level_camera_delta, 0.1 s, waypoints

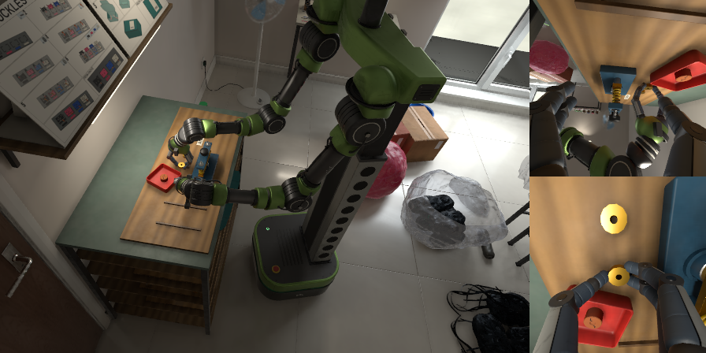R -244 1167 1014, 1 100 0, 99 -1 -12, 21, tips 0 -20 145, 12 17 147, -12 19 147. L -159 1086 853, 9 70 71, -99 0 13, 116, tips 0 67 145, 12 -66 146, -12 -66 147. Base. Camera 2082, 9 76 64, 99 -11 0

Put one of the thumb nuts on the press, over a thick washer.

R505456495500500500486t500508498i500494498m500492497 L500500500501501500499t500499500 B500501500
